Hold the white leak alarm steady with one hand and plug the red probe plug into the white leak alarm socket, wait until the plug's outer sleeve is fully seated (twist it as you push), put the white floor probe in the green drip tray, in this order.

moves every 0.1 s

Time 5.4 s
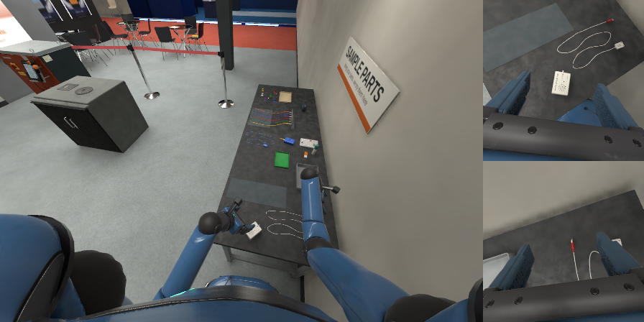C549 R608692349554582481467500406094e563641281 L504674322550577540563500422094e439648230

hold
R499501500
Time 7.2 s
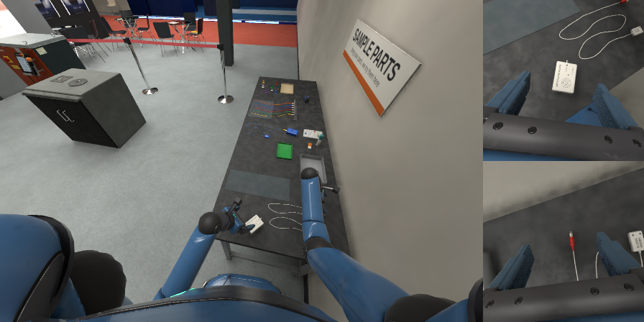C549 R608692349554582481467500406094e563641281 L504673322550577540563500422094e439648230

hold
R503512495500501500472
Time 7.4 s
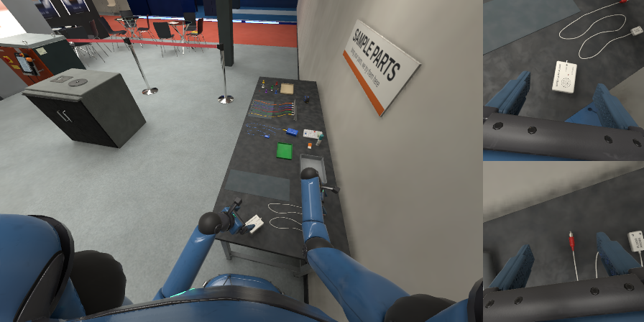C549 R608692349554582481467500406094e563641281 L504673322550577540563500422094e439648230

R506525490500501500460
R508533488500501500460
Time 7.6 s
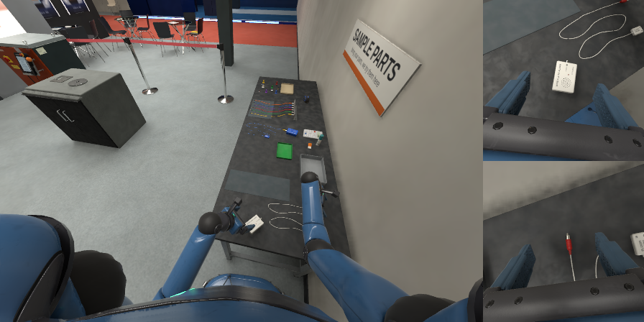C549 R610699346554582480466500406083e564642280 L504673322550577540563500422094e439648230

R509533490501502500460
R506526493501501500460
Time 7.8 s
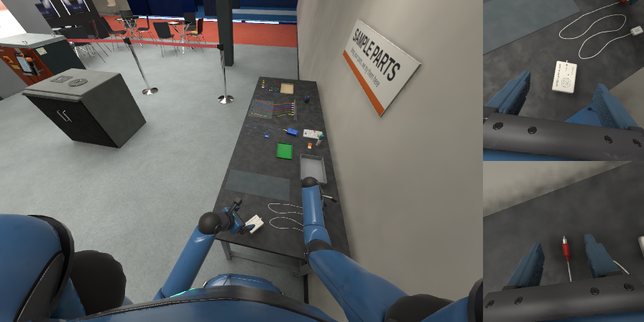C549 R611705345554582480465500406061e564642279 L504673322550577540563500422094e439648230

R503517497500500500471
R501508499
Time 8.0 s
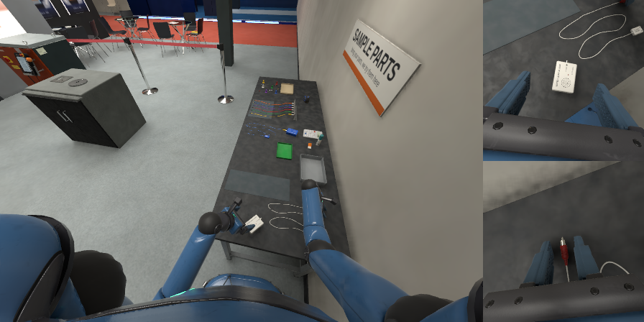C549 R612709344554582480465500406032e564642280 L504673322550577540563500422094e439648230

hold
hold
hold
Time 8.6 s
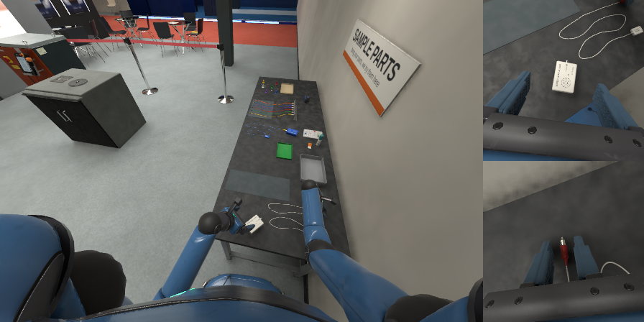C549 R612709344554582480465500406032e565642280 L504673322550577540563500422094e439648230

R499503501
R500503501
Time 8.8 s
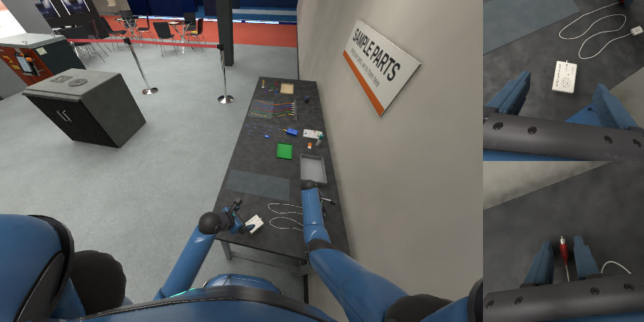C549 R612710344554582480465500406032e565642280 L504673322550577540563500422094e439648230

R500504500
R500500500
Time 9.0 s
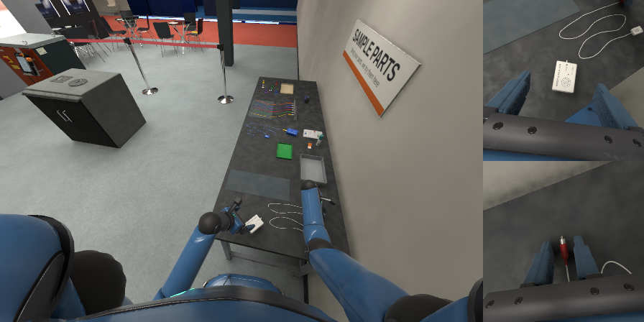C549 R612710344554582480465500406032e565642281 L504673322550577540563500422094e439648231

hold
hold
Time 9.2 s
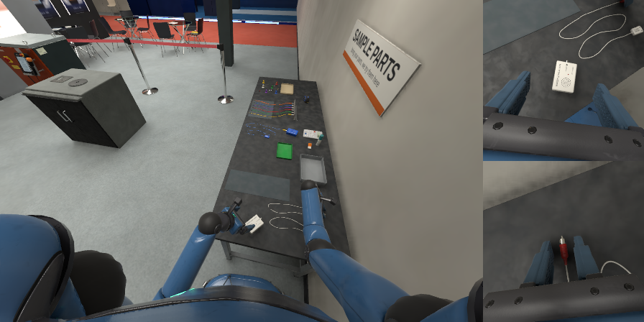C549 R612710344554582480465500406032e565642280 L504673322550577540563500422094e439648230

hold
hold
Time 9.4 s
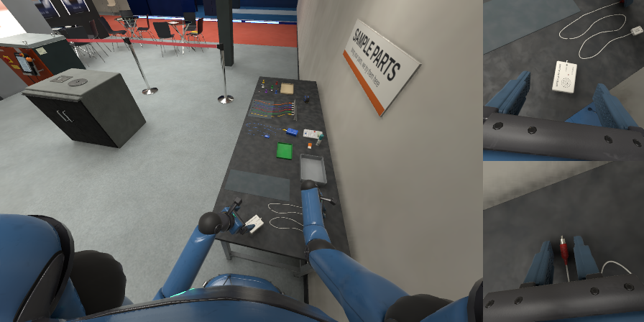C549 R612710344554582480465500406032e565642280 L504673322550577540563500422094e439648230

hold
R500500501500500500468
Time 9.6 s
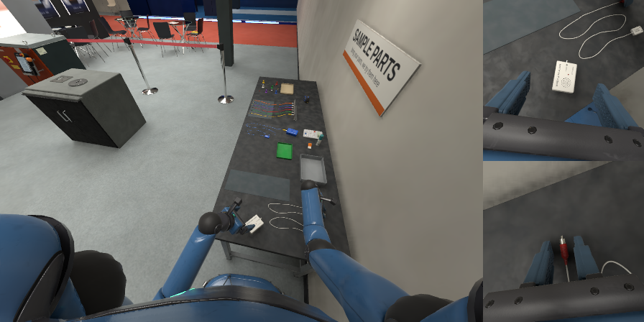C549 R612710344554582480465500406032e565642280 L504673322550577540563500422094e439648230

hold
R500500501500499501500
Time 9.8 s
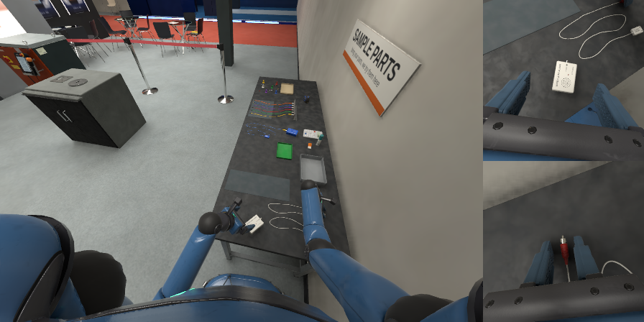C549 R612710344554582480465500406032e565642280 L504673322550577540563500422094e439648230

R500500500
R500500499500500500500
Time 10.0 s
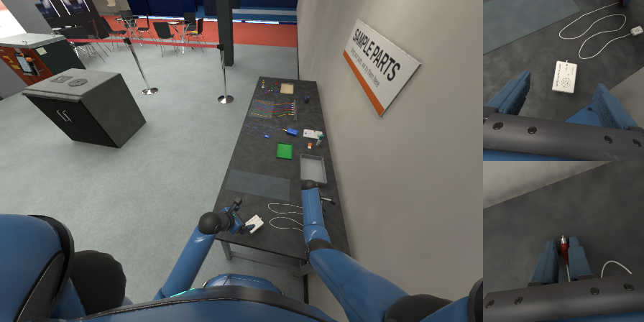C549 R612710344553582480465500406013e565642280 L504673322550577540563500422094e439648230

hold
R500500500
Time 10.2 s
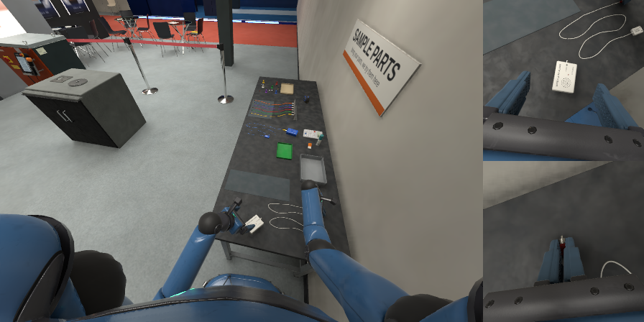C549 R612710344554582480465500406009e565642280 L504673322550577540563500422094e439648230

hold
hold
hold
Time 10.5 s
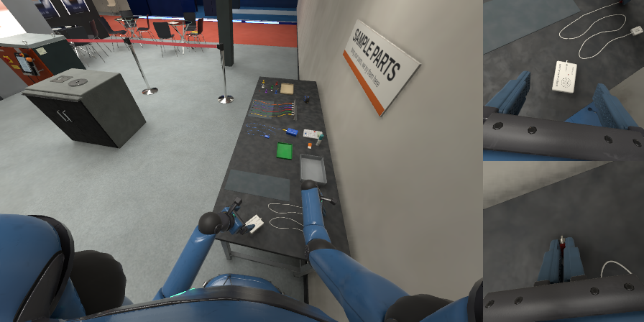C549 R612710344554582480465500406009e565642280 L504673322550577540563500422094e439648230

R495488500 L504513501
R489475500501501500500 L508528502
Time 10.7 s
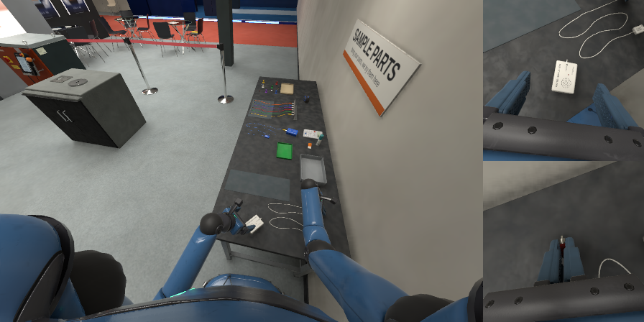C549 R610706344554582480465500406009e564642279 L505678323550577540563500422094e438648230

R481470501502505501500 L512540502
R475472501504509503500 L514546502
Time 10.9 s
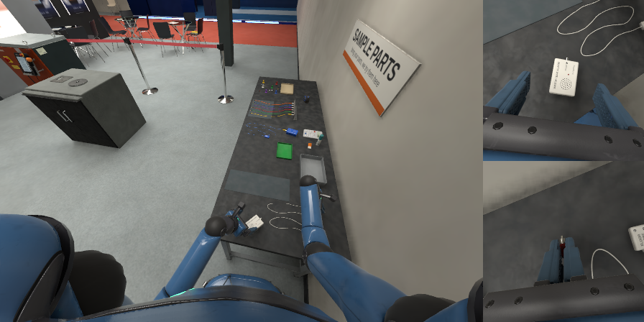C549 R605700345552583480461502408009e563643278 L508687323550577540563500422094e438649231

R474486502507515505500 L512541501
R475503503509520506500 L508530501
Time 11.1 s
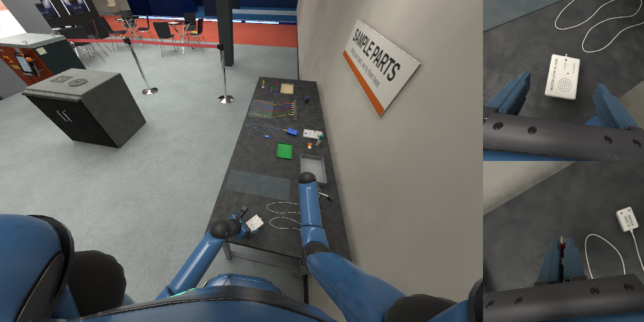C549 R600698345545587479449506414009e562643278 L511695324550577540563500422094e438649233

R475508503509522506500 L504515501
R475506503509522506500 L502504500
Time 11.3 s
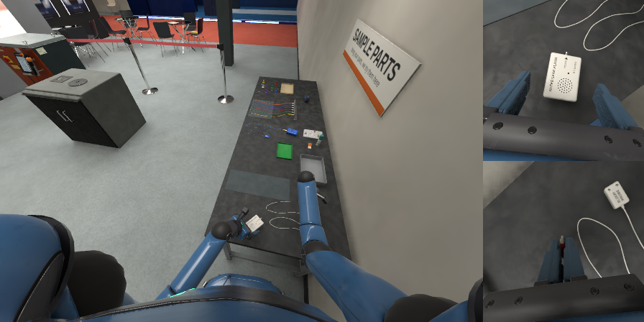C549 R594700345538590478435509424009e562643279 L511698324550577540563500422094e438649233

R475503502508522507500
R474501501507522507500
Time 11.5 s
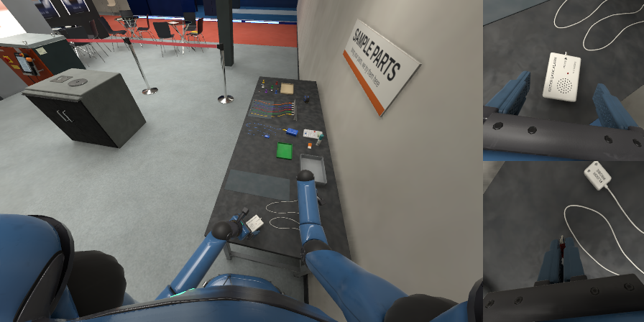C549 R589701346529593478423509437009e561642279 L511698324550577540563500422094e438649233

R474500501505523506500
R474501501504523506500
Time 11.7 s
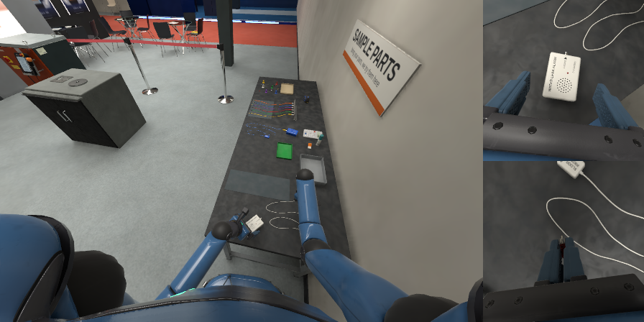C549 R583701346521595477413508452009e561642280 L512698324550577540563500422094e438649234

R474501501503523506500
R474500501502524506500
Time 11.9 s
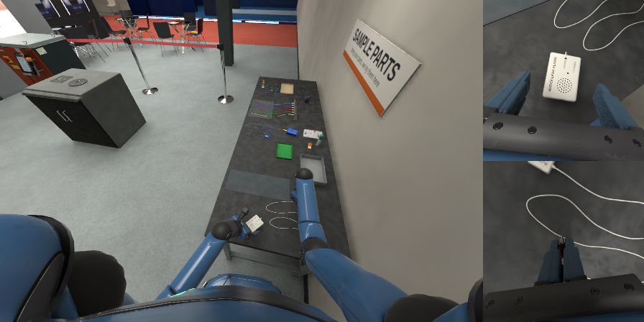C549 R577701346513596476405505468009e561642280 L511698324550577540563500422094e438649233

R473499501501524506500
R473500501500524506500
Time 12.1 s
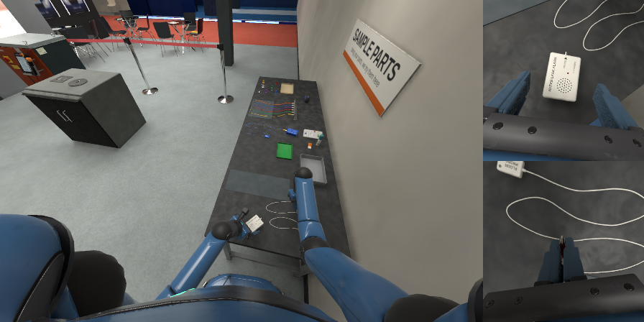C549 R573701346506597475402501481009e561641281 L511698324550577540563500422094e438649233

R474500500498524506500
R474499500497524506500
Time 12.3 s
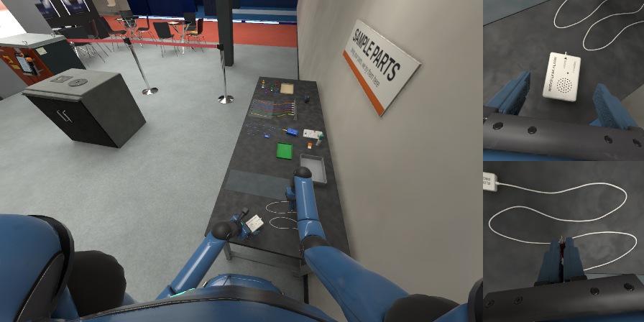C549 R565701346495596473400496504009e561641282 L512698324550577540563500422094e438649233

R473499500496523505500
R473499500495523505500
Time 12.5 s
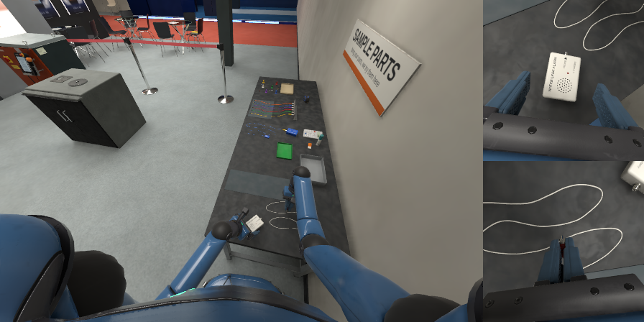C549 R559701346487595471403493522009e560640283 L511698324550577540563500422094e438649233

R474499499494523505500
R475499499493523504500
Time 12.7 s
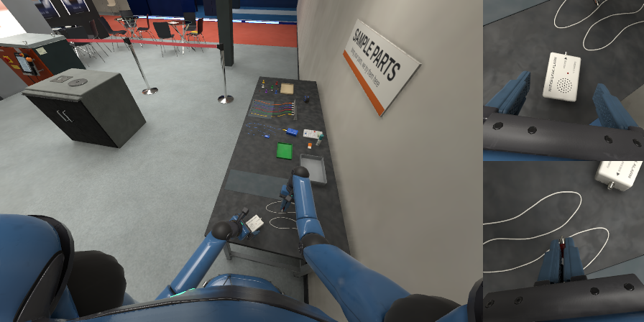C549 R554701346478593470408491539009e560640284 L512698324550577540563500422094e438649233

R475499499492522504500
R475498499491522504500
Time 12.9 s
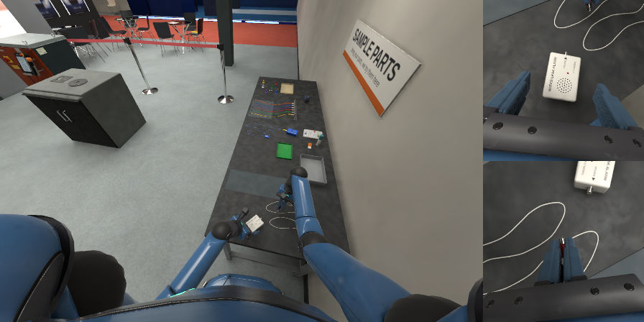C549 R549701346472591468414492551009e560640285 L512698324550577540563500422094e438649233

R475497499489522504500
R476495499489521504500
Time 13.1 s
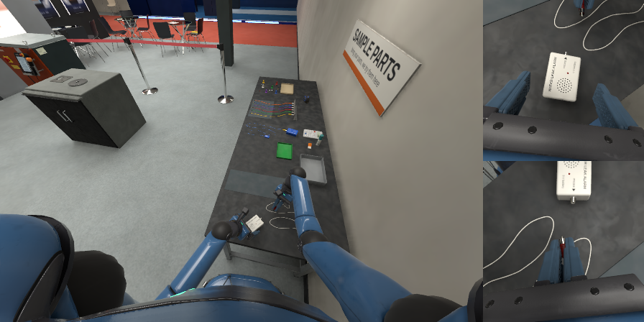C549 R543700345463586466427495568009e560639286 L511698324550577540563500422094e438649233

R481494499491516503500
R487494499493511502500
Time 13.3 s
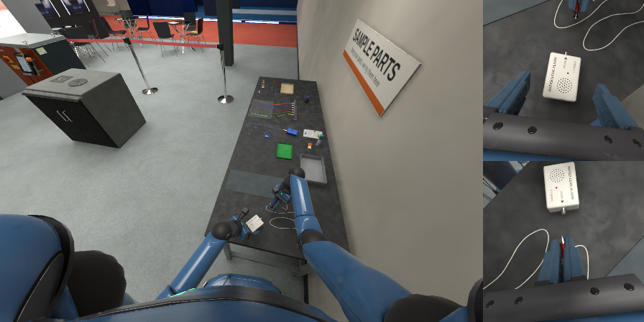C549 R539698345457583465435499576009e559639286 L512698324550577540563500422094e438649233

R493496499496506501500
hold
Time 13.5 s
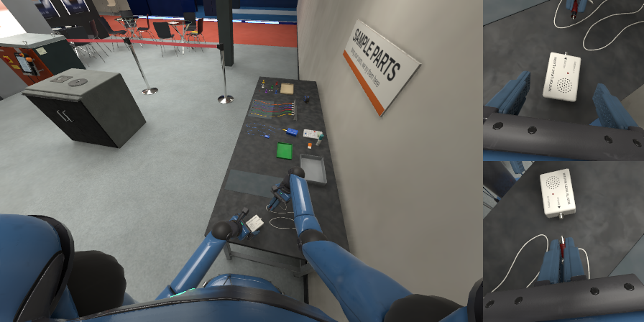C549 R538698345456582464438500578009e559639287 L512698324550577540563500422094e438649233

hold
hold
R497511497500500501500 L503509503500501500494
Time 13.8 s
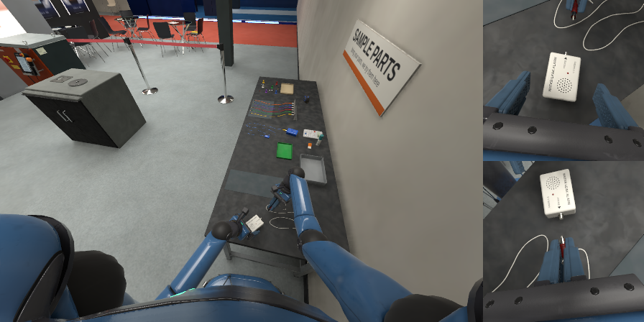C549 R538698345456582464438500578009e559639286 L511698324550577540563500422094e438649233

R492522494 L505519505501501500486
R490523492 L505525505
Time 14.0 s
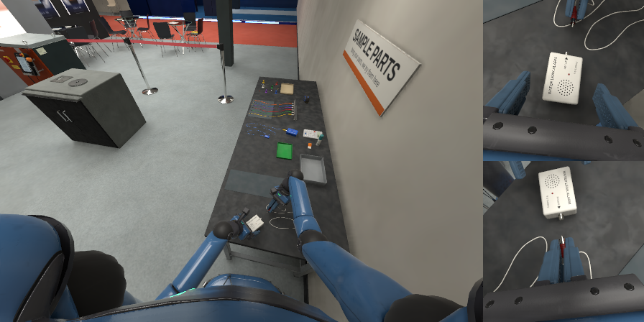C549 R536703343455582464438500578009e559639286 L513702325550577540562500422094e439649235

R489519492 L503525502500500500460
R490512493 L501515501500500500460
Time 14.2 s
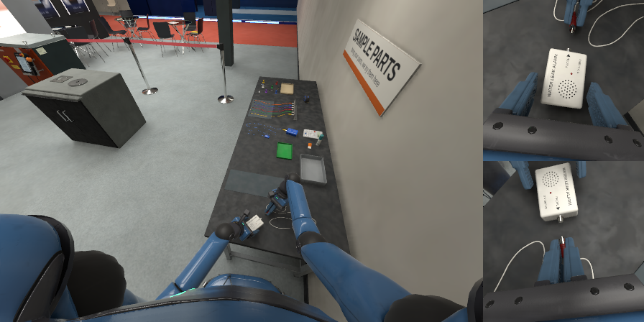C549 R534707341455582464438500578009e558640285 L513708326550577540562500421067e440650236

R492505493 L500505499500500500460
R494501495 L500501499500500500490
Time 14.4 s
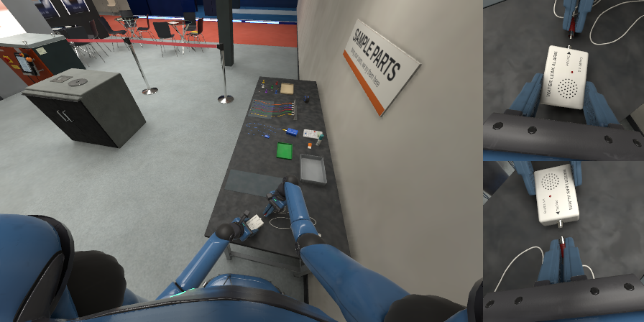C549 R532708340455582464438500578009e557640284 L514709326550576540562500421059e440650237

R496500497 L500501499500500500490
R498500499 L499501500500500500490
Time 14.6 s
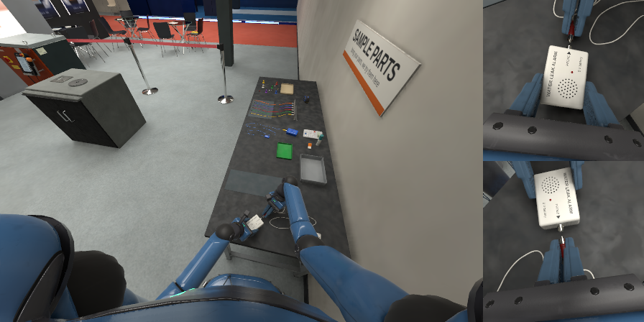C549 R531708339455582464438500578009e557641283 L514709326551576540562500421059e440650237

hold
hold
hold
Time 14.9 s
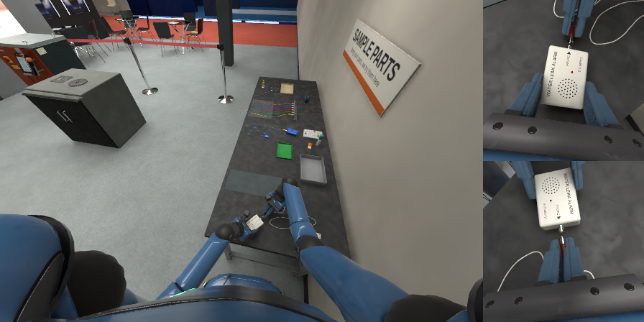C549 R531709339455582464438500578009e557641283 L514709326551576540562500421059e440650237

hold
R499499500
R498499499
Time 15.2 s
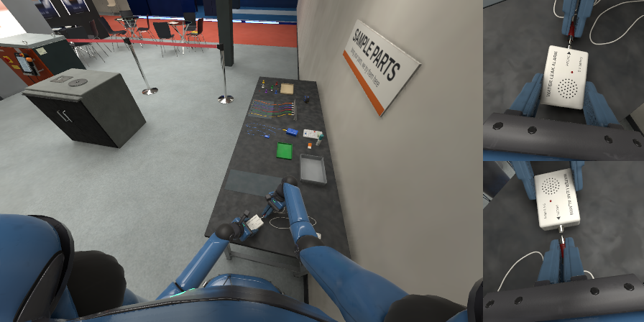C549 R530708339455582464438500578009e557641283 L514709326551576540562500421059e440650237

R497499498
R496499498
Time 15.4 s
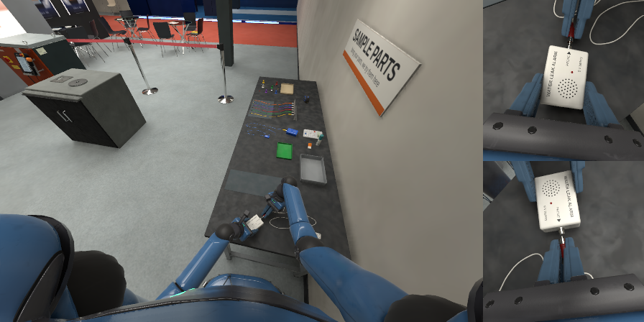C549 R530708339455582464438500578009e556641282 L514709326551576540562500421059e440650237

R496499498
R497500497
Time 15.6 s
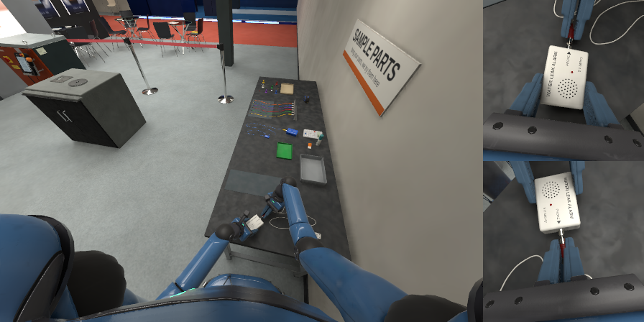C549 R529708338455582465438500578009e556641281 L513709326551576540562500421059e440650237

R497500497
hold
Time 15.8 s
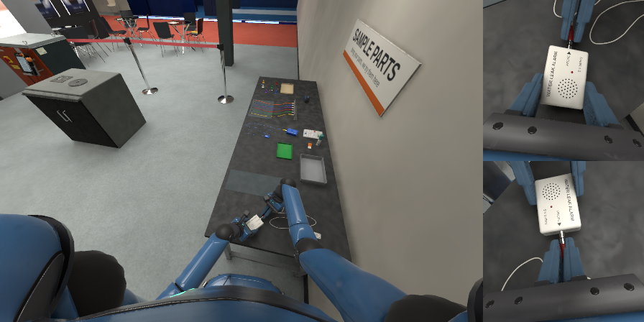C549 R529708338455582465438500578009e556642281 L513709326551576540562500421059e440650236

hold
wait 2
R499499499506500504500 L501502500
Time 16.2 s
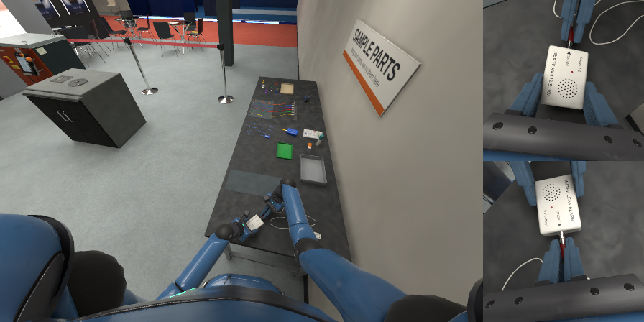C549 R529708338455582464438500578009e556642281 L513709326551576540562500421059e440650236

R498499498511500508500 L502502501
R497499496512501510500
